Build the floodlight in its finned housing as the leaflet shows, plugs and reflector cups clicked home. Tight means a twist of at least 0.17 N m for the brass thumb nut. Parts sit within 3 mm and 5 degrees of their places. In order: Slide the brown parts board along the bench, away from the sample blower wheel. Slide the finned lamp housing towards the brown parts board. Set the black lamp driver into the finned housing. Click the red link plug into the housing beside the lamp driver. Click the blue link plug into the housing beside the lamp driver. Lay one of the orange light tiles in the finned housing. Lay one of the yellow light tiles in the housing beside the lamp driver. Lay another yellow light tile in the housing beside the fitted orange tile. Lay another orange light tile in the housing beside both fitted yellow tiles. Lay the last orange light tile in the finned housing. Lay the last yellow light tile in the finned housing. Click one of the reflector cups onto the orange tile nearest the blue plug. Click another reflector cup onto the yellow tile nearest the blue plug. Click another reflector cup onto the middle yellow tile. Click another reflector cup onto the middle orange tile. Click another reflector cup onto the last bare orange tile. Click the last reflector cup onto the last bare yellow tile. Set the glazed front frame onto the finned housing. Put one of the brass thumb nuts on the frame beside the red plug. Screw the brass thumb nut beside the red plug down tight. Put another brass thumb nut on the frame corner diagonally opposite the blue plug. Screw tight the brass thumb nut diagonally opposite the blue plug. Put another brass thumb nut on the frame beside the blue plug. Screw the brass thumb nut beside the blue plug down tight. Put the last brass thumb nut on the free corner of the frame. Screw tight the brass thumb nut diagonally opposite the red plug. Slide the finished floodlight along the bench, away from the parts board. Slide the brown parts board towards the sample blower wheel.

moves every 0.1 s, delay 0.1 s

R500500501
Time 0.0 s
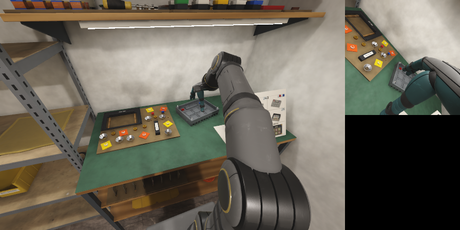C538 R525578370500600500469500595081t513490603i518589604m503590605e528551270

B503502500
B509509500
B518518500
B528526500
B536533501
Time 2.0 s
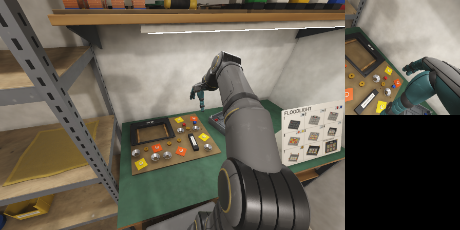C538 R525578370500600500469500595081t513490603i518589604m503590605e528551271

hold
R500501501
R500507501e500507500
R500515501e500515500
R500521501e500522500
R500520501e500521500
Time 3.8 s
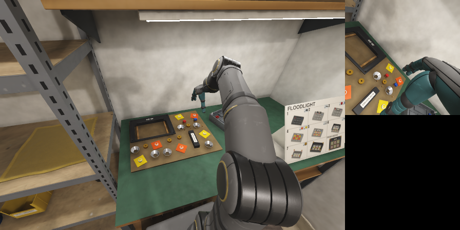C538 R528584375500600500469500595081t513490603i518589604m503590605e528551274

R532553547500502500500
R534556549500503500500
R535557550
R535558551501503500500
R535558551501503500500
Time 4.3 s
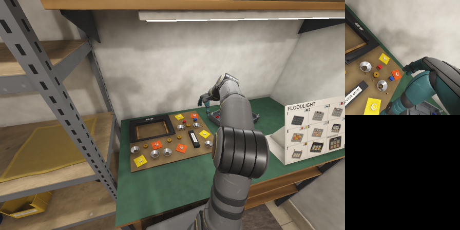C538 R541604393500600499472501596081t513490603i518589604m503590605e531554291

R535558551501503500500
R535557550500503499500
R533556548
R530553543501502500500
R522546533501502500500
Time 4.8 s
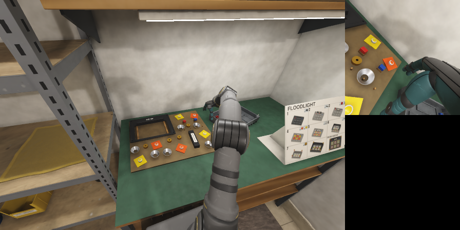C538 R554626412500600499475501597081t513490603i518589604m503590605e537568313

R515537522
R508524512
hold
hold
hold
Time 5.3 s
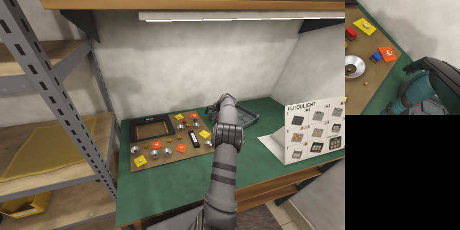C538 R559638419500600500477500597081t513490603i518589604m503590605e542579322

hold
R500508500
R500518499
R500529499500499500500
R499535498
R497532498
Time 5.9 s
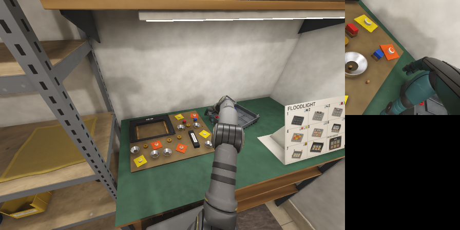C538 R559643419500600500477500597081t513490603i518589604m503590605e542580322

R493525497
R490514497
R488507496
R485502496
R481501495
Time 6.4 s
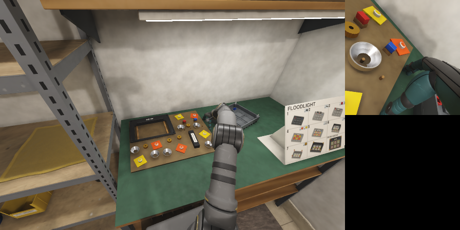C538 R557652418500600500476500597081t512490603i517589604m503590605e542581323

R476501494
R472501493t505499500
R471502493t509499500i507499501
R475501494t511498500i508499501
R480502496t512498500i509498501
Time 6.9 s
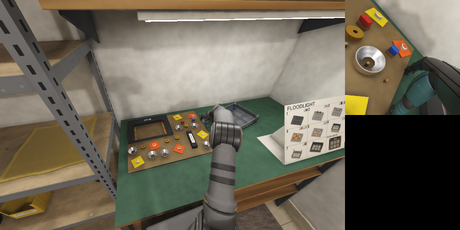C538 R551652417501600501478500597081t506491603i512590603m503590605e539577321

Rt513498500
Rt513498500i509498501
Rt513499501i508499501
Rt514499501
Rt515500500i508499501
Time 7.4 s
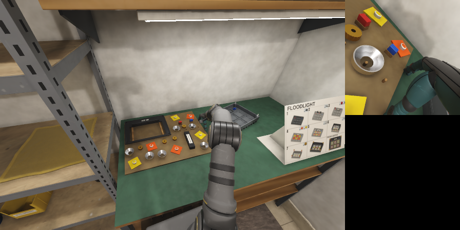C538 R548652416501600501477499597081t508489603i514589604m503590605e537576320

R492502498i509499501
R496501500t516500500i509498501
R502499501t516500500i510498501
R502490501
R500480500
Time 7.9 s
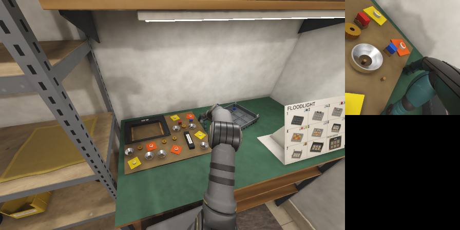C538 R549651416501600500477500597081t513489603i518589604m503590605e538577321

R498467500t510500499
R501461500t496500500i497500500
R501470500t489500501i494501500
R500481500t489500501i494501500
R500492500t493500500
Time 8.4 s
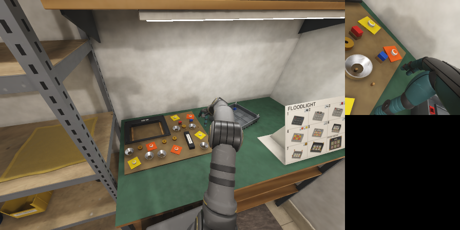C538 R550641416500600500476500597081t520489603i522588605m503590605e538574319

hold
Ri499501500
hold
Rt511495498i499495501m500494500
Rt524503499i500495501m500483500
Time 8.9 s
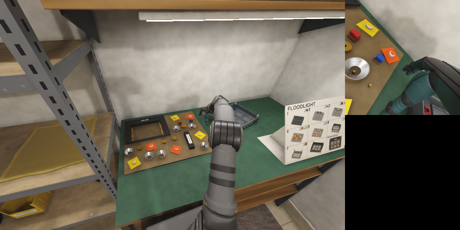C538 R550639416500600500476500597081t513489603i518589604m503590605e538574318

Rt523516499i500498500m500485500
Rt520528499
Rt514541497
Rt509535496
Rt506524495
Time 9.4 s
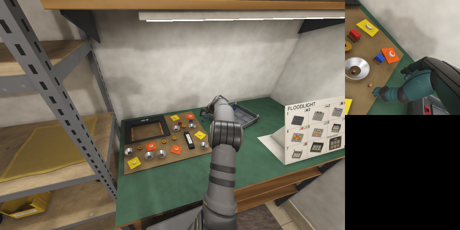C538 R550639416500600500476500597052t543513602i518581607m503574605e538574319

Rt507512494
Rt509505494
Rt510503494
Rt510502494
Rt510503493
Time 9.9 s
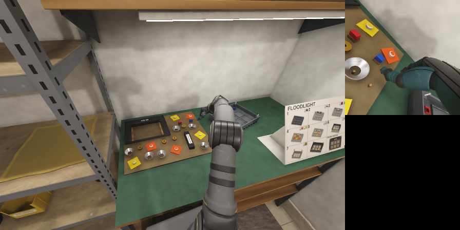C538 R550639416500600500476500597027t556538594i518581607m503574605e538574319

Rt510503492i501504499
Rt511505489
Rt512506487
R498500501t511507485i500501499
R488500503501500500500t509507484
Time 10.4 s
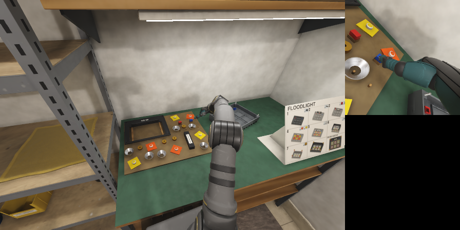C538 R550639416500600500476500597022t573544580i518584606m503574605e538574319

R475499506t506506487
R455498510503499501500i500503499
R439497513504499501500
R426497516505498501500
R419496517505498501500
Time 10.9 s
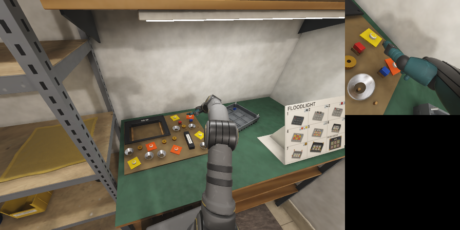C538 R538639419500600502476498597013t583552562i518581607m503574605e533573319

R415496518506498502500
R414496518507498502500
R413496518507498502500
R413496518507498502500
R416497517506498502500
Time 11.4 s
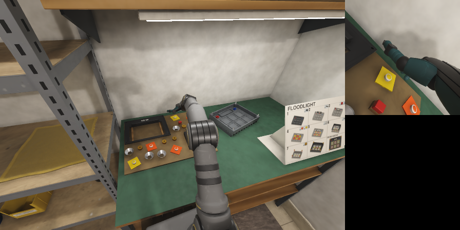C538 R506637426498599510473490596013t583552562i518582606m503574605e520576321

R422499516505498502500
R438505513
R456511509503499501500
R475511505
hold
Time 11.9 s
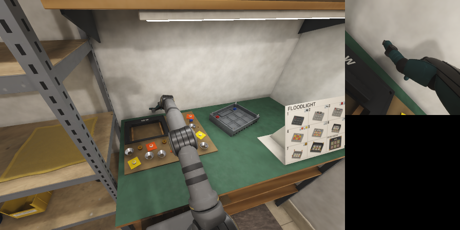C538 R478638432496599516472484595013t583552562i518582606m503574605e507587325

hold
hold
hold
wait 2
R502499500
hold
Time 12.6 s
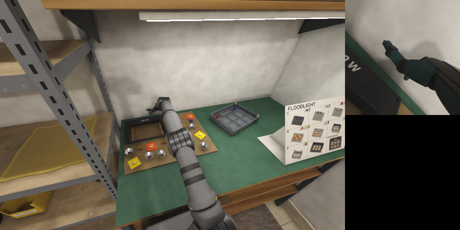C538 R475640433495598517471482594013t583552562i518582606m503574605e506589325

Ri500502499
R501499500
hold
hold
R499508500i500504499
R498517500500501500500
